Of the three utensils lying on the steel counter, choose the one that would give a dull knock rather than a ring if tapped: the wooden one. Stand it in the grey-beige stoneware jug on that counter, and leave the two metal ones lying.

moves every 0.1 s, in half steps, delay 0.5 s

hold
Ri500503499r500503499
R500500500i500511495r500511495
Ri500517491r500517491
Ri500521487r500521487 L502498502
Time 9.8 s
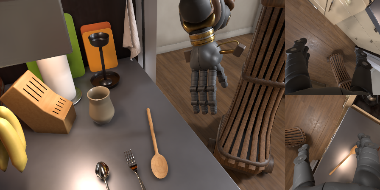C539 R546595365529591471442493419126t500425645i523574647m500574647r477574647e566573453 L661595318471595492417479552126t500576645i523426647m500426647r477426647e704575397

Ri500517489r500517489 L502498502
Ri500511492r500511492
Ri500507494r500507494
hold
Rt500501500m500499500
R495500503500502500500t500509500m500491500
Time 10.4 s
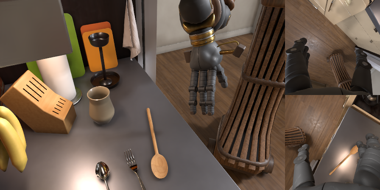C539 R546595365529591471442493419126t500424645i523595635m500574647r477595635e566573453 L661595318471595492417479552126t500576645i523426647m500426647r477426647e704575397

R489504504500506502500t500512500m500488500
R483510503500510502500t500511500m500489500
R479516502502512500500t500509499m500490499
R475520501502514500500t500507499m500489499
R471522501502516502500t500506500m500489500
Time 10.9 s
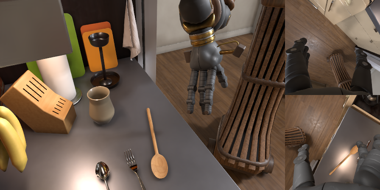C539 R545595365529591471441493419126t500427645i523602629m500571647r477602629e566573453 L661595318471595492417479552126t500576645i523426647m500426647r477426647e704575397

R469524502502518502500t500507500m500488500
R469526504502518502500t500507500m500487495
R469526504502518502500t500508500m500488491
R469524504501518504500t500509500m500487485 L500498502
R469524504501518504500t500509498m500489488
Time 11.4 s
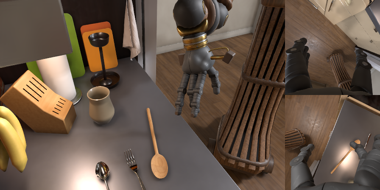C539 R539600366524592469432493427094t500441645i523602629m500552646r477602629e564574455 L661595318471595492417479552126t500576645i523426647m500426647r477426647e704575397

R471524503502518502500t500509495m500490493
R471524501500518502500t500510492m500490498 L502500498
R471526501500518502500t500510489m500494500
R471524504502518502500t500512488m500495500
R470522506502518502500t500510491m500495500
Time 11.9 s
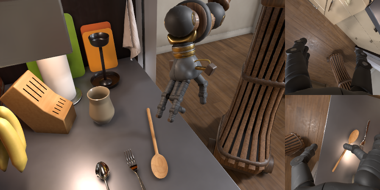C539 R530607367516593467420492440063t500451645i523602629m500532633r477602629e562574458 L661595319471595492417479552126t500576645i523426647m500426647r477426647e704575397

R470524506499518504500t500508495
R470526508499518504500t500506498
R468526508502518502500t500506500
R468526506502518502500t500503500m500499499
R471526504501518504500t500506499i500499501m500493497r500499501
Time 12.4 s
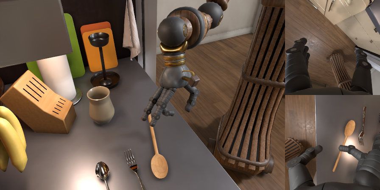C539 R521614367508594466411492455036t500468631i523602629m500522631r477602629e561575459 L661595318471595492417479552126t500576645i523426647m500426647r477426647e704575397

R473528505501518504500t500504500i500501500m500500499r500501500
R474528507500516502500t500503499i500499501m500495498r500499501
R474528507500516502500t500507497i500496504m500490495r500496504
R476532508500518502500t500502500i500500501m500503501r500500501
R478534506500518502500i500501499m500506503r500501499
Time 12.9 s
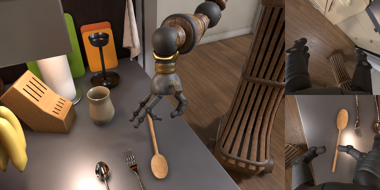C539 R512622369500594466405489471025t500475629i523602629m500518630r477602629e559574460 L661595318471595492417479552126t500576645i523426647m500426647r477426647e704575397

R484534509500516502500 L502498502
R489532506500512502500t500499501i500502498r500502498
R491530504500506502500
R493524503500504502500
R498516502 L498500500
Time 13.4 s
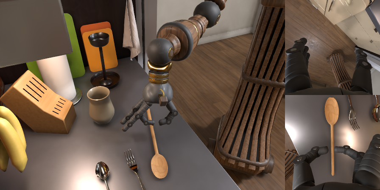C539 R505631370493594467402488487018t500480628i523601630m500515629r477601630e559574460 L662595318471595492417479551126t500576645i523426647m500426647r477426647e705575397

Ri500503497r500503497
hold
hold
hold
hold
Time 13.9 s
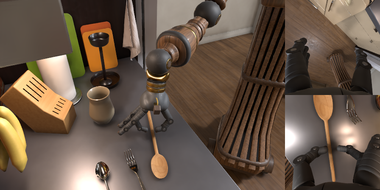C539 R503639371489594468401487494022t500480629i523601631m500519631r477601631e559574459 L661595318471595492417479552126t500576645i523426647m500426647r477426647e704575397

hold
R504502501
R506506503
R507508504
R506508503
R504508503
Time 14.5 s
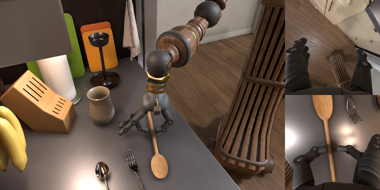C539 R503639371489594468401487494022t500479629i523601631m500519631r477601631e559574459 L661595318471595492417479552126t500576645i523426647m500426647r477426647e704575397

R502508502
R502508502
R504508503
R504508501
R502510498
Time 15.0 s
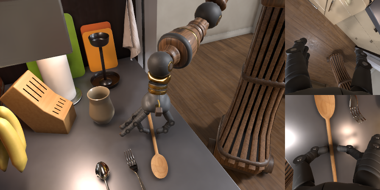C539 R504641372489594468401487493022t500479629i523601631m500519631r477601631e560575460 L661595318471595492417479552126t500576645i523426647m500426647r477426647e704575397

R501512496
R500512498
R500508502
R500498502
R499498504
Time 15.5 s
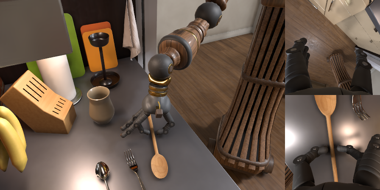C539 R505643372489594468401487493022t500479629i523601631m500519631r477601631e560575460 L661595319471595492417479552126t500576645i523426647m500426647r477426647e704575397

L498500500
hold
hold
hold
Rt500505501i500502498m500495500r500502498
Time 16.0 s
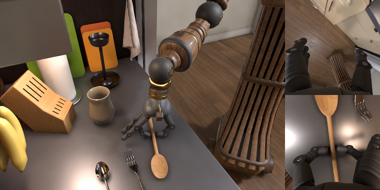C539 R505645372489594468401487493022t500480628i523601631m500519631r477601631e561575459 L661595319471595492417479552126t500576645i523426647m500426647r477426647e704575397

hold
Rm500495500
R500498502t500504500m500495500
Rm500495500
Rt500503500m500495500
R498500502500500498500t500504500m500495500 L496500499
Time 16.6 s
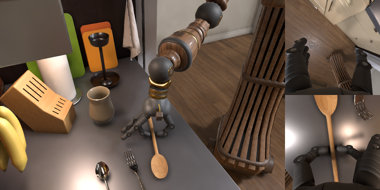C539 R505645372489594468401487493016t500482629i523600632m500516631r477600632e560575459 L661595318471595492417479552126t500576645i523426647m500426647r477426647e704575397

Rt500502498m500496497
R498502502i500501499m500495496r500501499
R500502500i500499500r500499500
Rm500496498
hold
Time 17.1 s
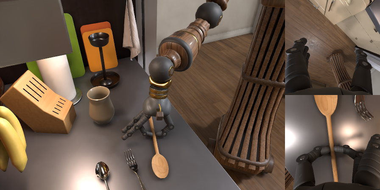C539 R505645372490594468401487493007t500486630i523600632m500510631r477600632e560575459 L661595319471595492417479552126t500576645i523426647m500426647r477426647e704575397

R502502498i500502498r500502498 L502500500
hold
hold
hold
R500502500
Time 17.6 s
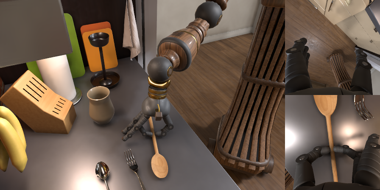C539 R504645372490594468401487493006t500486629i523595636m500510630r477595636e560574459 L661595319471595492417479552126t500576645i523426647m500426647r477426647e704575397

hold
hold
Rt500503499m500495498
L500498502
R502502500 L500498500
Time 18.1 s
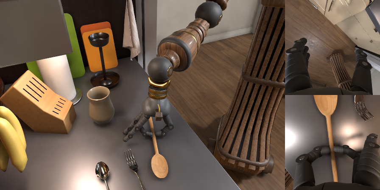C539 R505645372490594468401487493006t500486628i523594637m500510630r477594637e560574459 L661595318471595492417479552126t500576645i523426647m500426647r477426647e704575397

L502500498
R500502498t500504498i500503497m500494497r500503497 L502500498
hold
Rt500505498i500503498m500492497r500503498
R500496500
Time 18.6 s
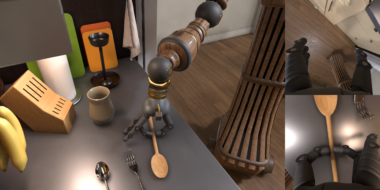C539 R505645372490594468401487493006t500486628i523594637m500510630r477594637e560574459 L661595319471595492417479552126t500576645i523426647m500426647r477426647e704575397

R500486502500496502500t500506497i500502498m500491495r500502498
R499470504501494504500t500507496m500489494
R493452507505490507500 L500498502
R484440507508486510500t500508496i500501499m500487493r500501499
R478432510514482513500 L498500500
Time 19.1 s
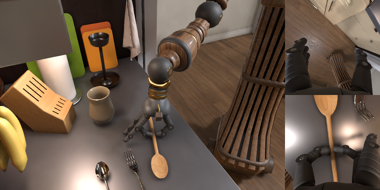C539 R505645372490594468401487493006t500486629i523594636m500509630r477594636e560574459 L662595318471595492417479551126t500576645i523426647m500426647r477426647e704575397

R473428513517480518500t500510495i500503498m500486491r500503498
R470426517518482520500t500511494i500503498m500485490r500503498
R468426520520484520500i500502498m500484489r500502498
R465428524522486523500
R463434523524488523500t500512493i500499500m500482488r500499500
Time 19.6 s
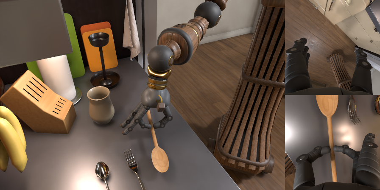C539 R502632374486595473404480480005t500486629i523590639m500509631r477590639e559574460 L662595319471595492417479552126t500576645i523426647m500426647r477426647e704575397

R462442525524488523500t500512492i500495503m500481487r500495503
R460442525524486523500t500513492i500493504r500493504
R458442526524486523500t500510494i500493504m500485490r500493504 L500498500
R458440526522486521500t500507496i500493504m500490494r500493504
R460438529524486521500i500494503r500494503
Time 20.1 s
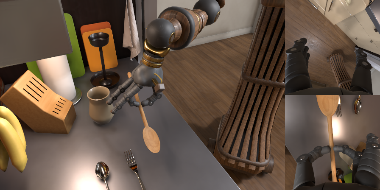C539 R492612380469595489414467461005t500487629i523591638m500509631r477591638e557569457 L661595319471595492417479552126t500576645i523426647m500426647r477426647e704575397

R460436529524486521500i500495502r500495502
R460432529524486521500
R460430529524486523500i500498501r500498501
R460432527524488523500
R462436527524490523500
